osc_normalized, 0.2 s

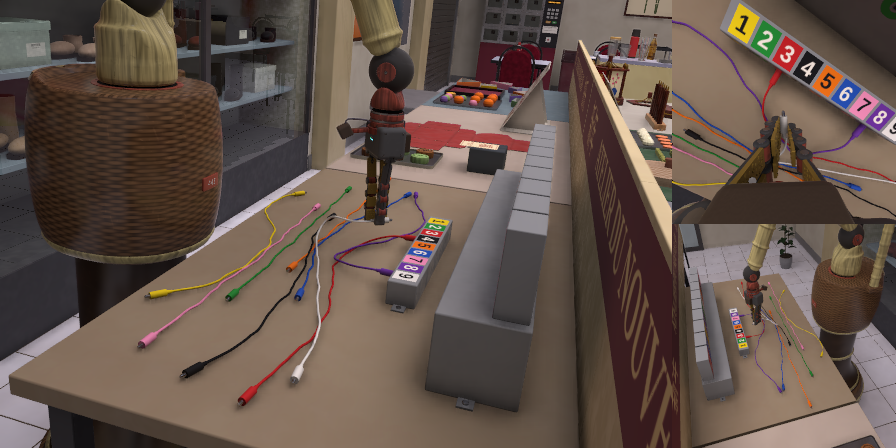R 558 30 85, 0 1 -100, 56 -83 -1, 10. Base. Camera 838 -1136 486, -28 90 -34, 94 32 7

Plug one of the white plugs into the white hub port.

[0.029, -0.350, 0.000, 0.001, 0.001, -0.305, 0.99, 0.000, 0.000, 0.000]
